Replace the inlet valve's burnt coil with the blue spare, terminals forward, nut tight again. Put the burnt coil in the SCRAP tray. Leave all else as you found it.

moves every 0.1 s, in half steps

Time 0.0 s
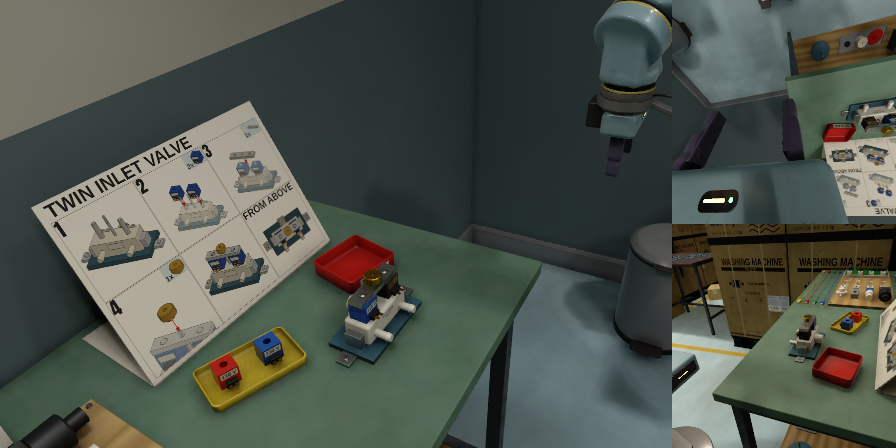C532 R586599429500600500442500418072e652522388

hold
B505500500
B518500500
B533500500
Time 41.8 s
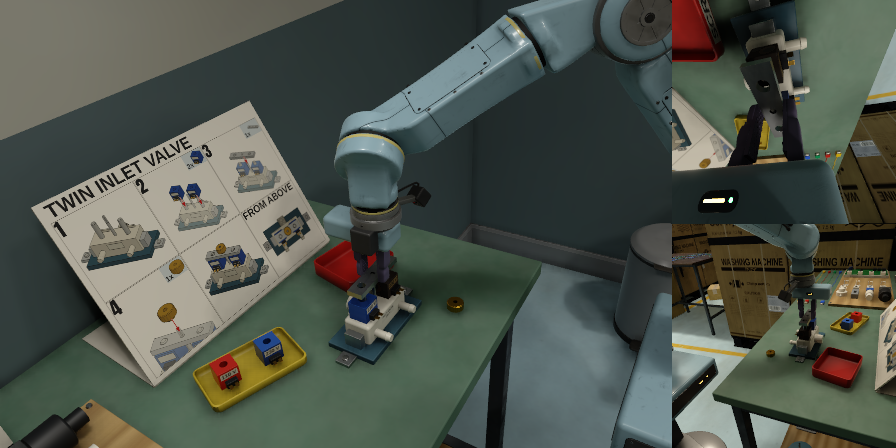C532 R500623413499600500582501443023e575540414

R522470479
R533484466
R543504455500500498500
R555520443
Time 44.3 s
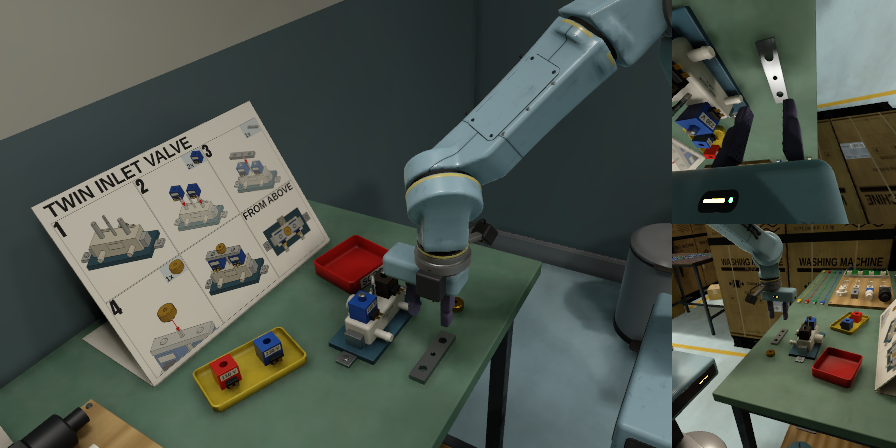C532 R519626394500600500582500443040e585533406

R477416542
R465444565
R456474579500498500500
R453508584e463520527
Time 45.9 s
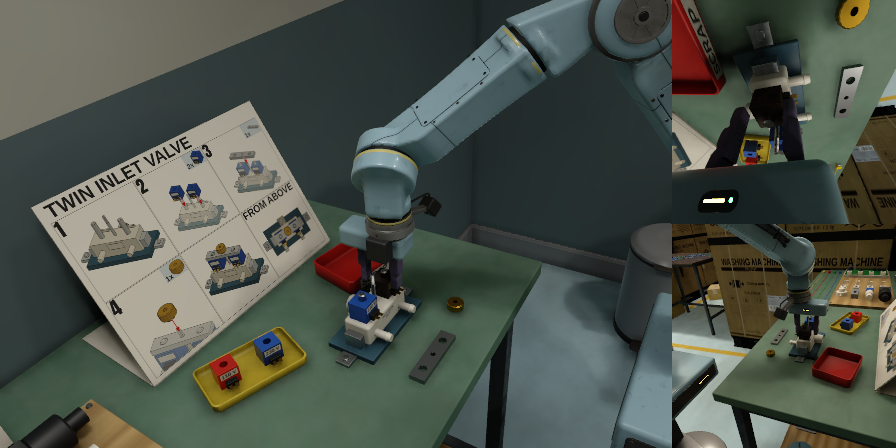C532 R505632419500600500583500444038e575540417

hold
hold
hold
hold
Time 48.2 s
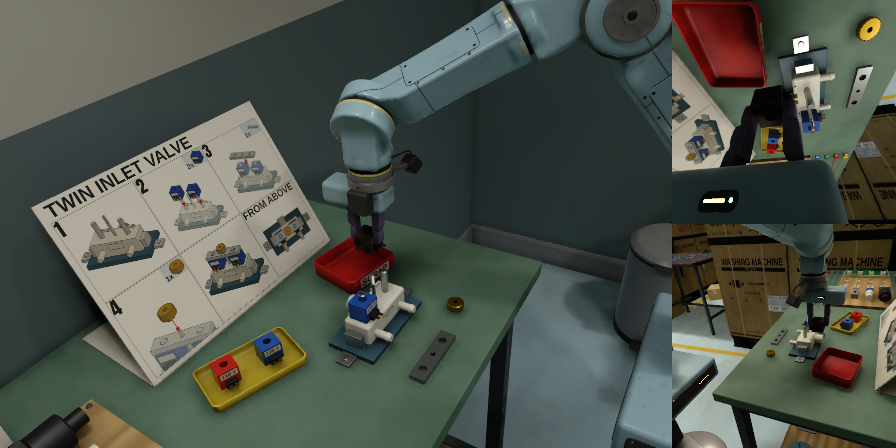C532 R499621434500600500583500444029e574542422

R470544576
R478554558
R487548532
R495534513
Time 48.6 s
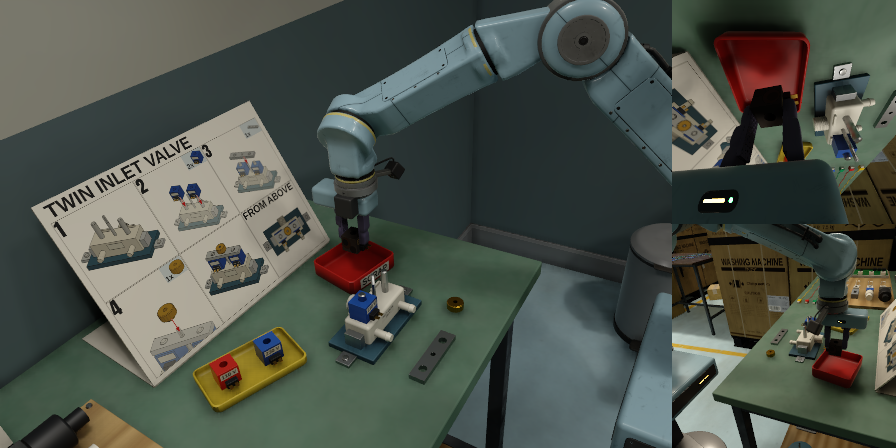C532 R494631447500600500583499444029e568550430

R500516502
hold
hold
hold
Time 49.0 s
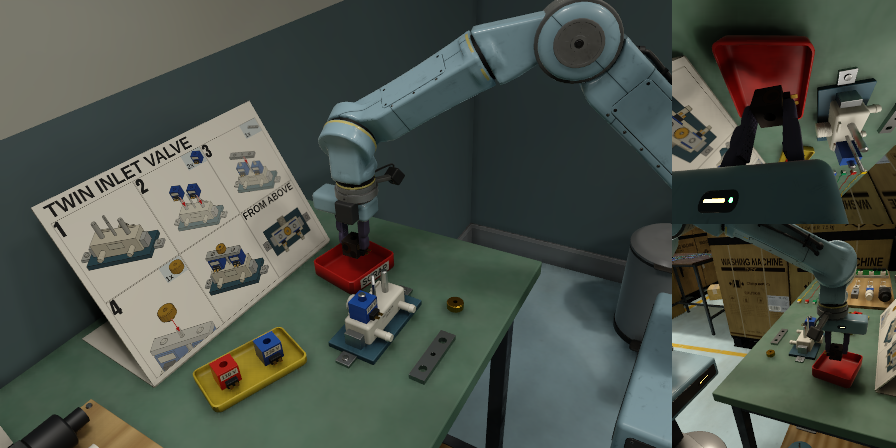C532 R494633448500600500583500444029e567550430

R498508500
R497518503
R497530505
R499536504
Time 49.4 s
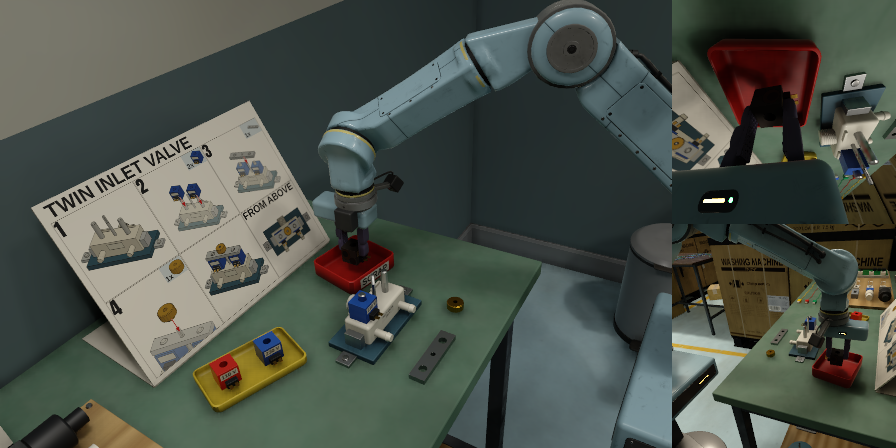C532 R494638448500600500583500444029e566552431

R500532502
R500526500
R500516498
R500508498500500500511
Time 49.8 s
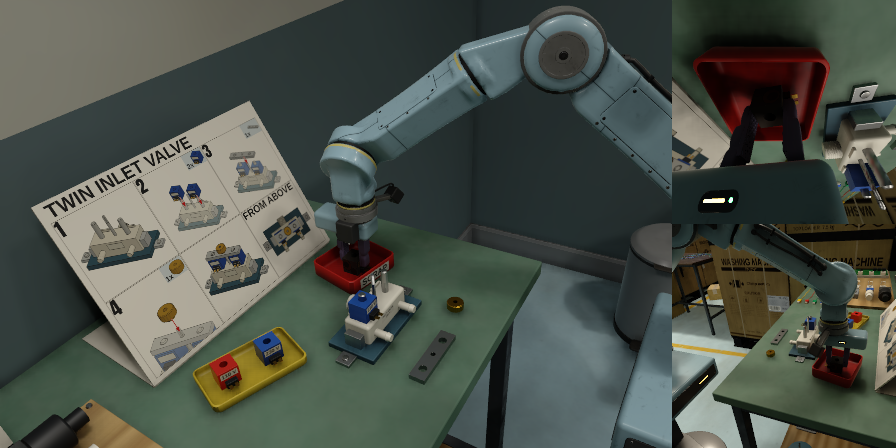C532 R494643448500600500583500444029e564554432

R500502500
hold
hold
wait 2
R503494497
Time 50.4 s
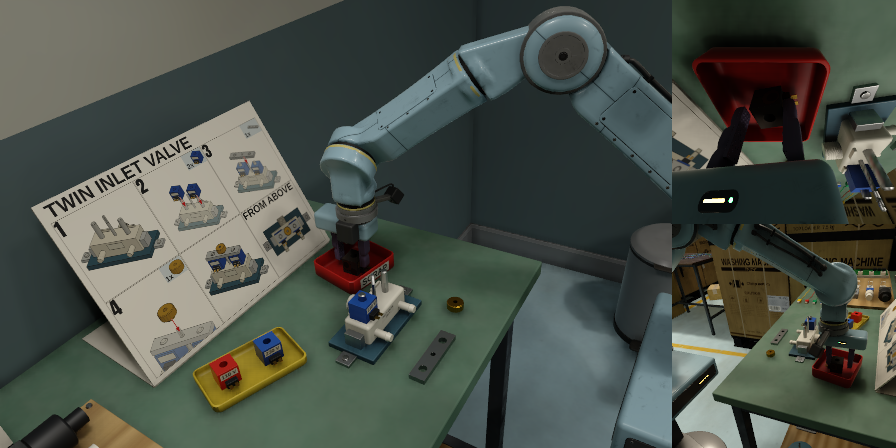C532 R494643448500600500583500444040e564554432

R505486495
R503470493
R496460491500502500500
R484466475500506500500
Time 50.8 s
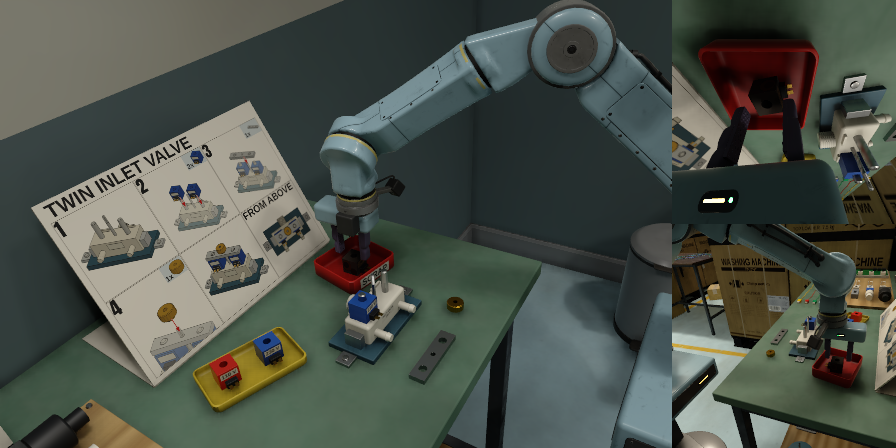C532 R494637447500600500582500443040e566552430

R472480457500510500500
R460494439500512500500
R454500430500514500500
R448502423500516500500
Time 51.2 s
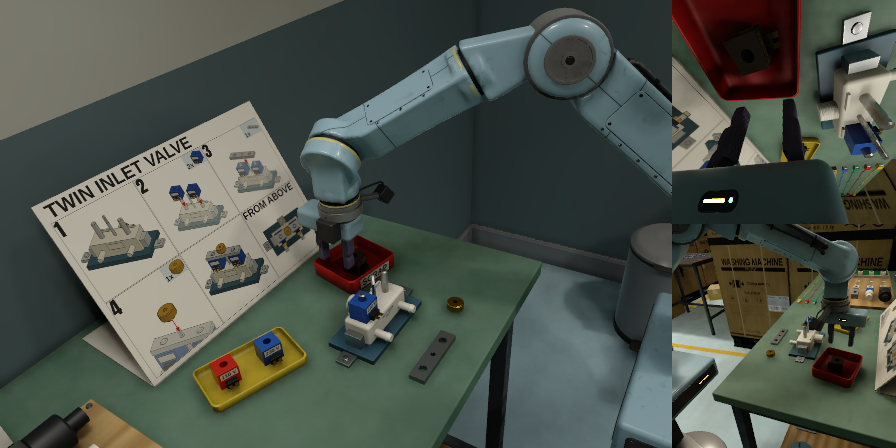C532 R486634435500600500577500436040e561554424

R445502418500518500500
R444502416500518500500
R444502416500518500500
R445502418500518500500
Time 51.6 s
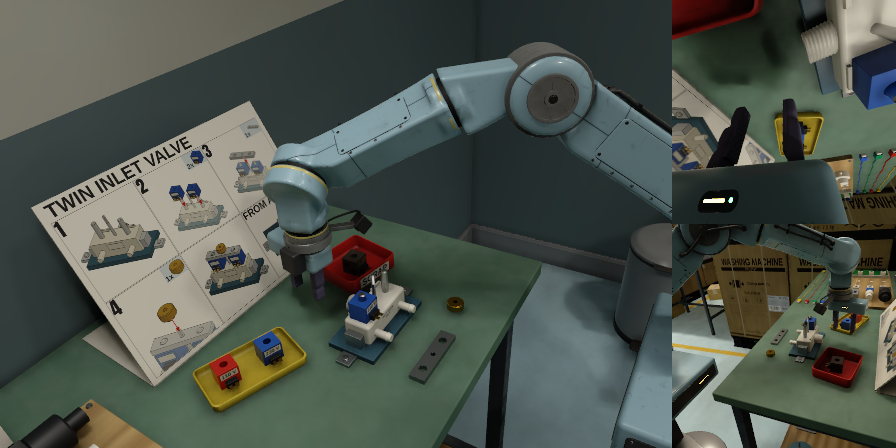C532 R474635417500600500567500426040e552561414

R445502420500518500500
R450502425500516500500
R456502432500514500500
R469502452500510500500
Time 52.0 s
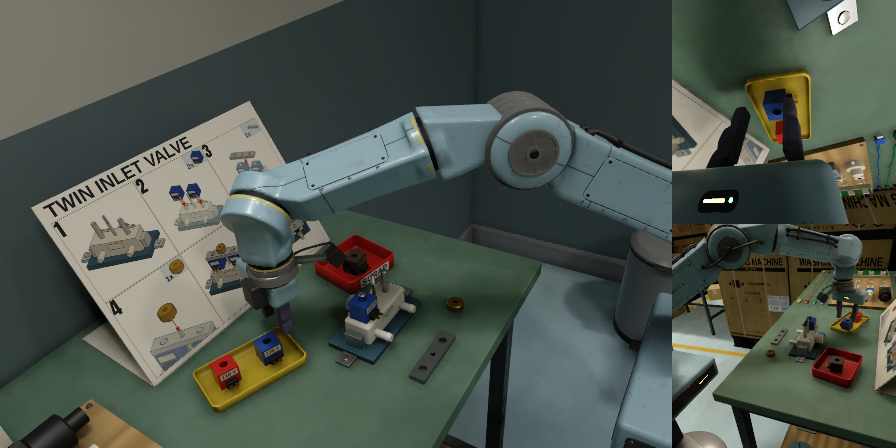C532 R463635401500600500558500418040e543573403

R480502474500506500500
R491500488
hold
hold
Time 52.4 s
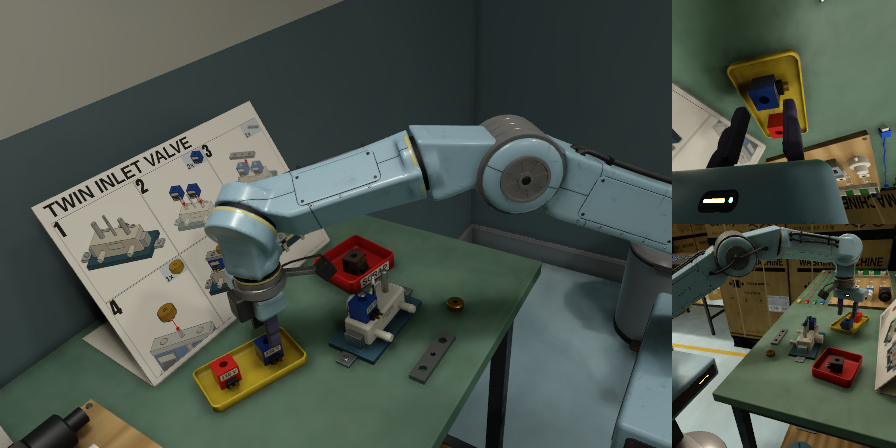C532 R460635397500600500556500417040e541577401

hold
R497510503
R493520506500498500500
R493530508
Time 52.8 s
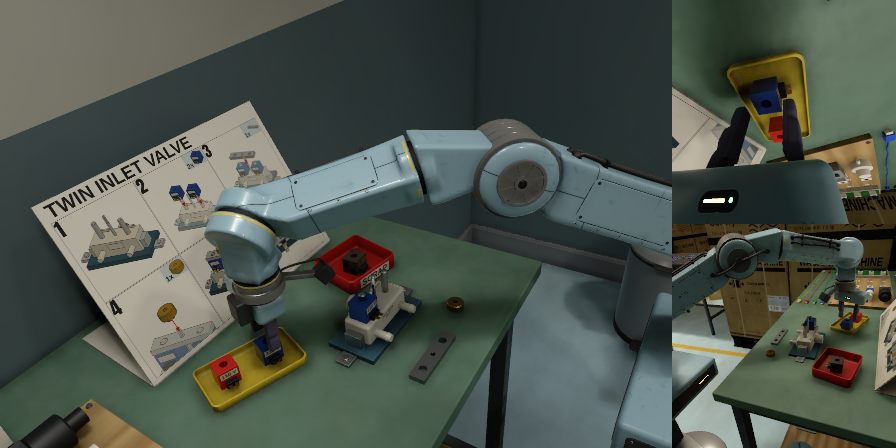C532 R459637398500600500556500417040e540578401

R497530505
R499524504
R497514505
R497506503
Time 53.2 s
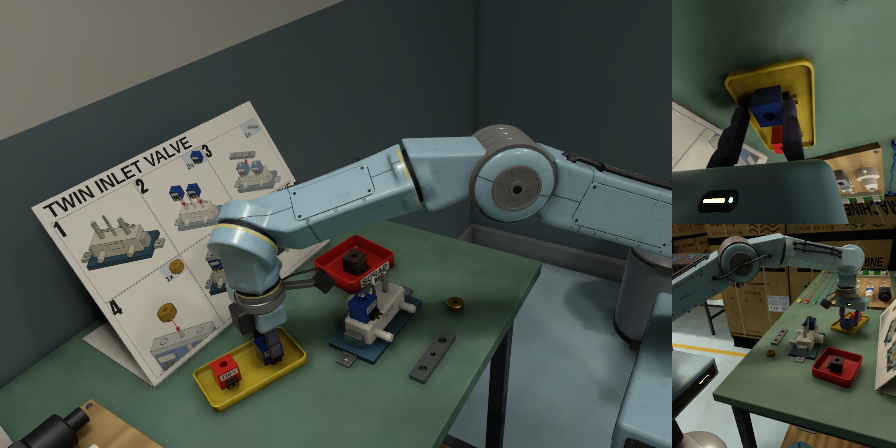C532 R459642399500600500556500417040e539580402

R498502500
hold
R500500500500500500481
R500500500
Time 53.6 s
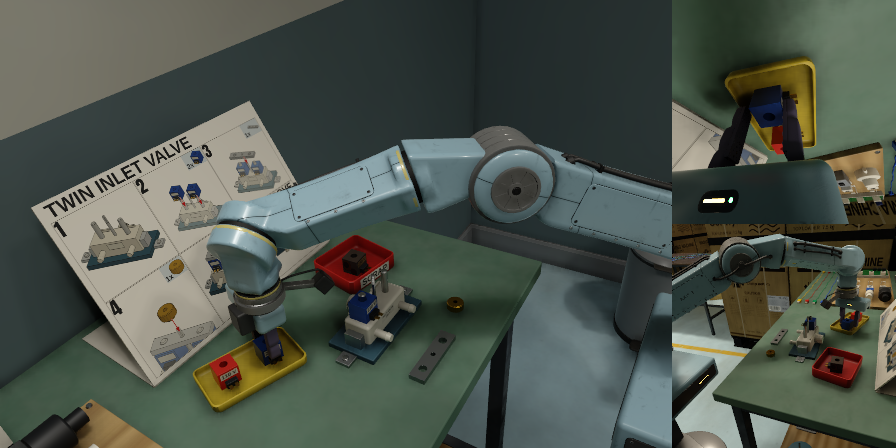C532 R458642399500600500556500417035e539581402

hold
hold
hold
hold
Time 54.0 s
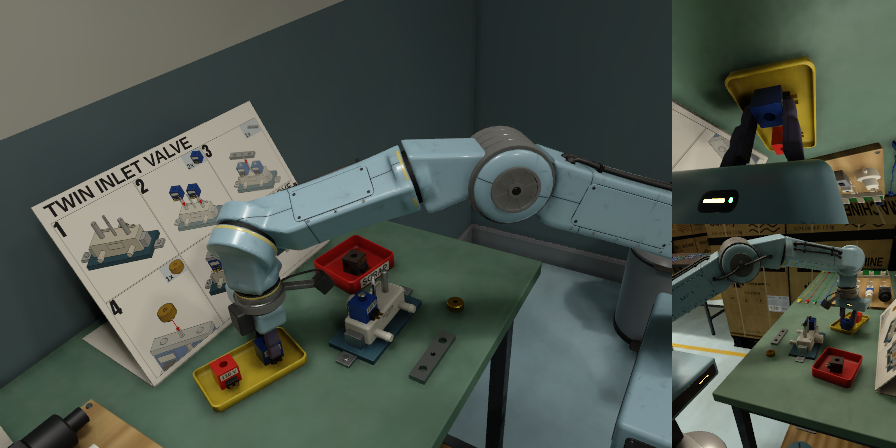C532 R459642399500600500556500417029e539581402

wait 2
R500490500
R500480500
R502460500
R506440501
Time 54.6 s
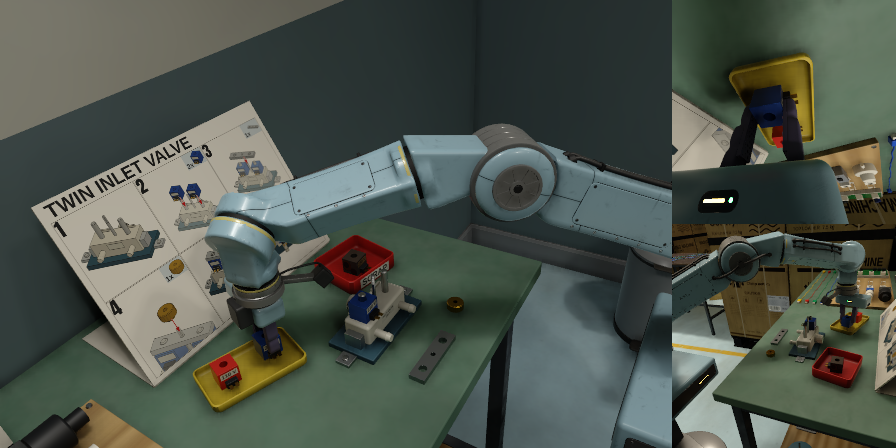C532 R459638399500600500556500417029e540580402

R513418503500498500500
R522412507500496500500
R543416517500492500500
R561432527500486500500
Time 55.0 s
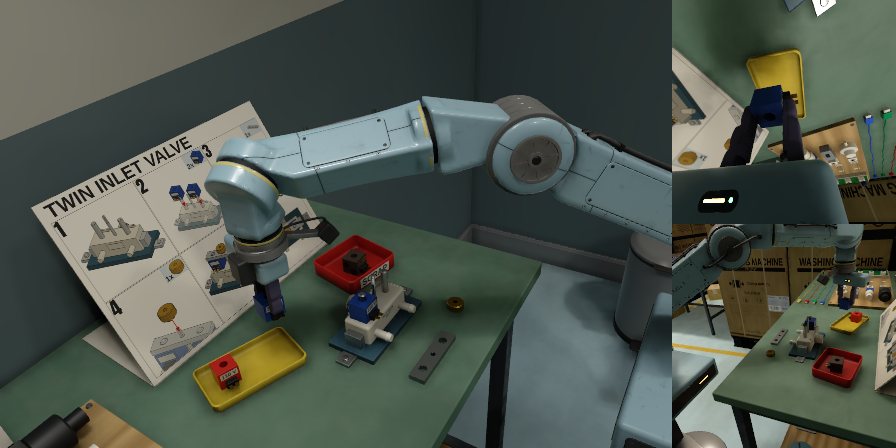C532 R464621401500600500559500419029e546569403

R577454534500482500500
R584478537500480500500
R589492542500478500500
R589496542500478498500
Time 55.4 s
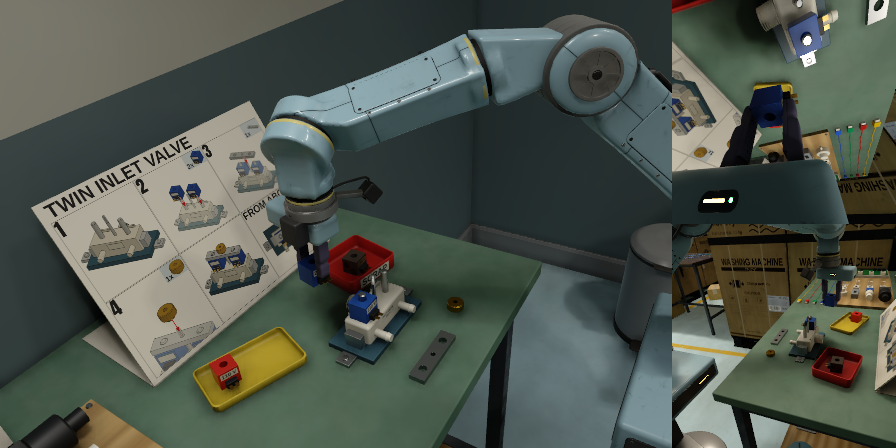C532 R482614409499600500570500429029e562549409

R585498540500480498500
R578500536500482500500
R571508533500482500500
R562518529500484500500
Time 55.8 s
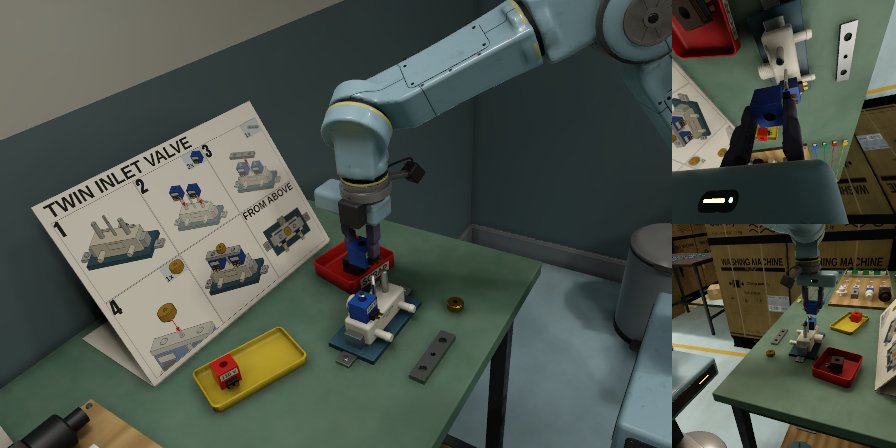C532 R497615416500600500579500438029e576539413

R541524519500490500500
R519522510
R504516501
hold
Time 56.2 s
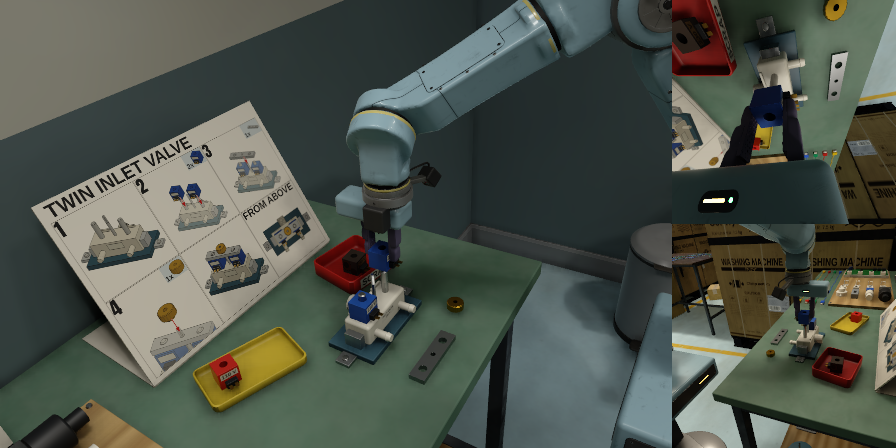C532 R505620419500600500582500443029e580537414

R500500500
hold
hold
R500504500
R500508500
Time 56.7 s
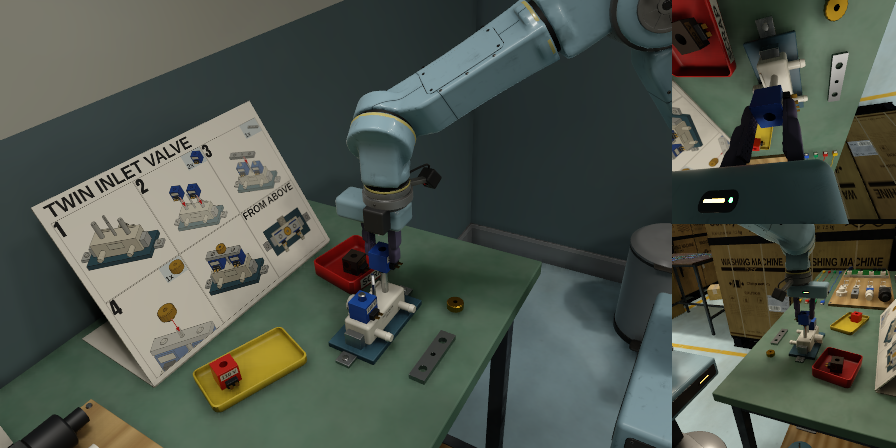C532 R505620419500600500582500443029e580537414

R500510500
R500510500
R500510500
R500510500
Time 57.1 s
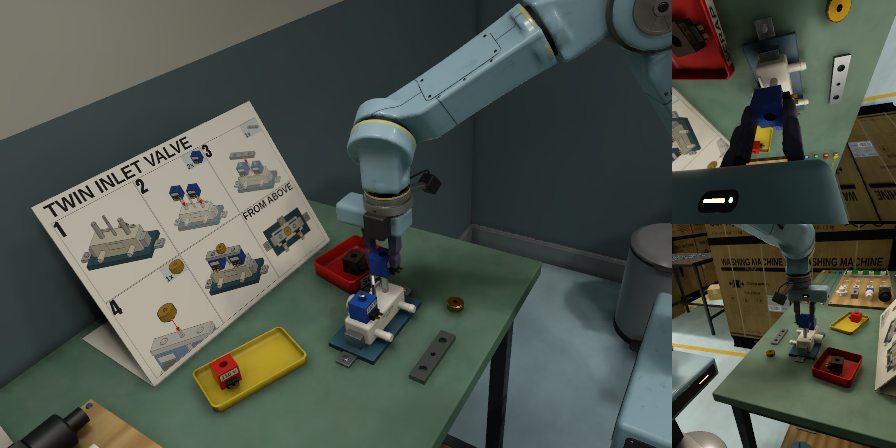C532 R505623419500600500582500443029e579538415

R500510500
R500510500
R500510500
R500510500
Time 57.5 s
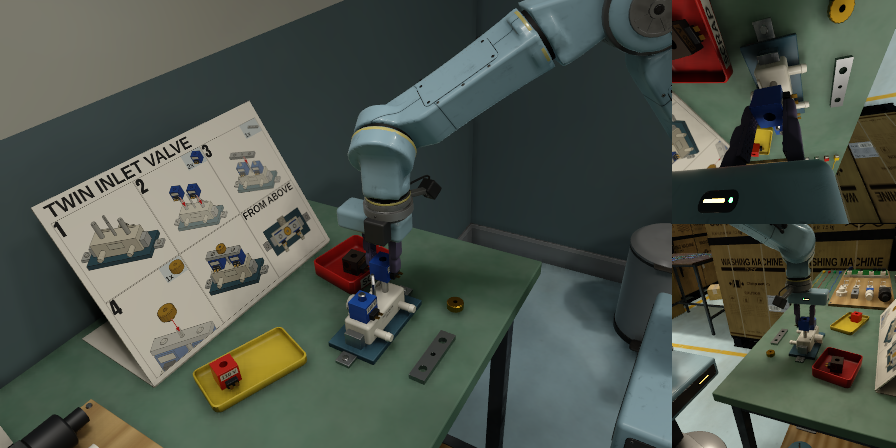C532 R505625419500600500582500443029e578538415

R500510500
R500510500
R500512500
R500512500
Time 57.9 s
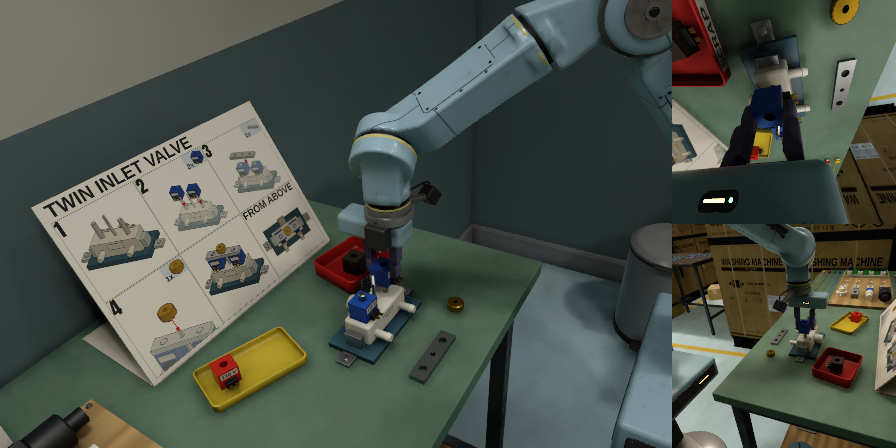C532 R505627419500600500582500443029e577539415

R500510500
R500510500
R500510500
R500510500
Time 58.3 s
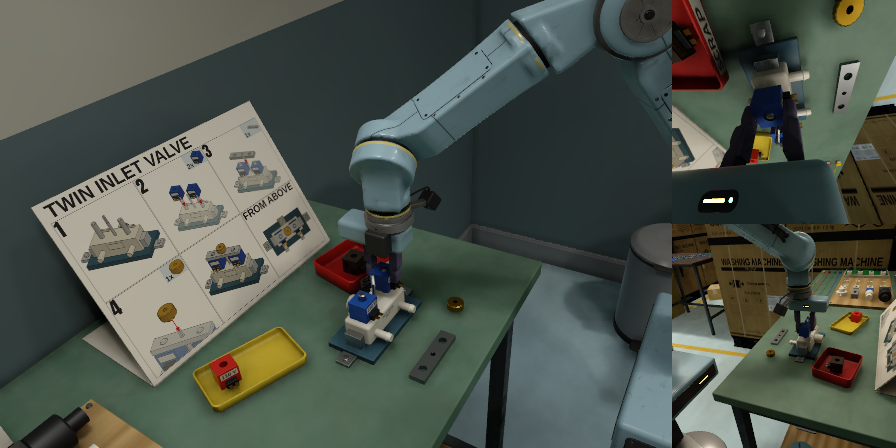C532 R505630419500600500582500443029e576540415

R502510500
R500510500
R500510502
R500510502500500500511
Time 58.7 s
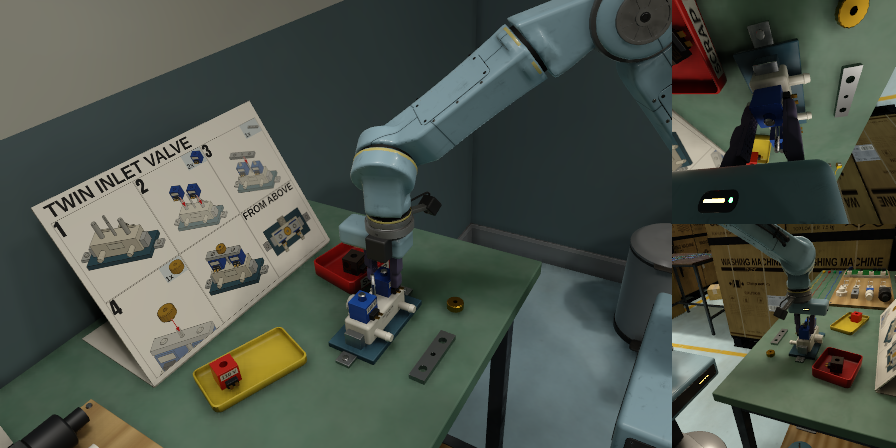C532 R505632419500600500583500444029e575540416

hold
hold
hold
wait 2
R502494498
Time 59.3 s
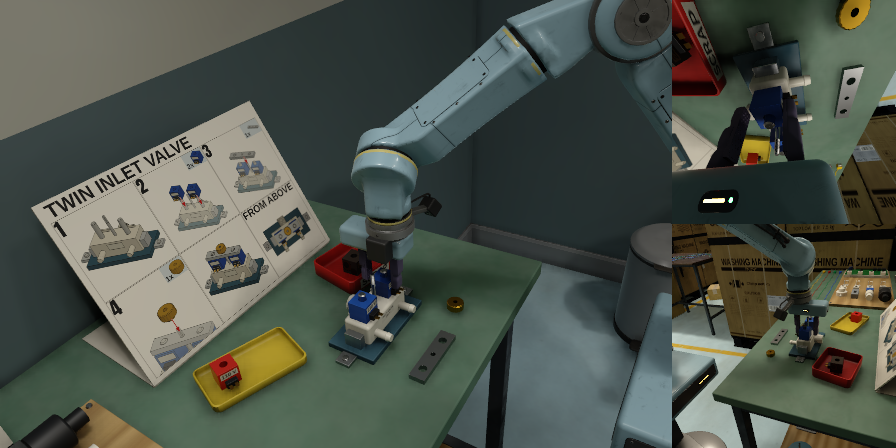C532 R505632419500600500582500443040e575540416

R505486495
R505470495
R505454495500498500495
R512442481
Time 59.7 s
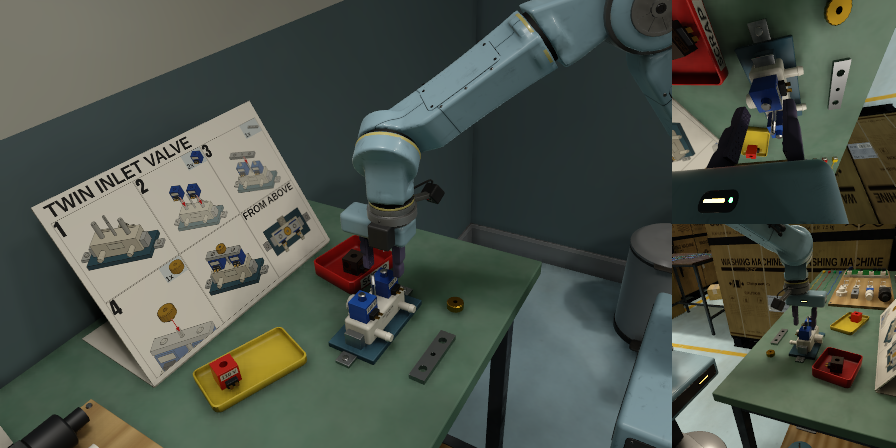C532 R506625418500600500583500444037e578538415

R522440460
R532456440
R541480425502502500500
R544508421
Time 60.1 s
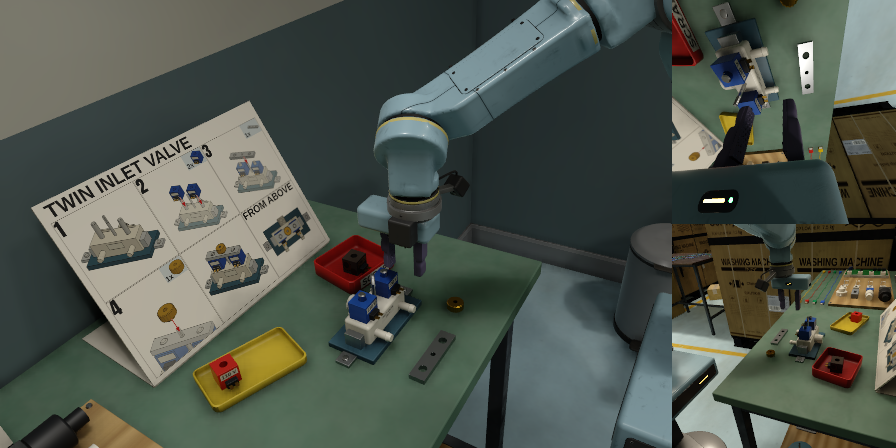C532 R513617404499600501582501443035e587533409

R541530425
R531558444
R522580460
R512584481498500498500e464518487
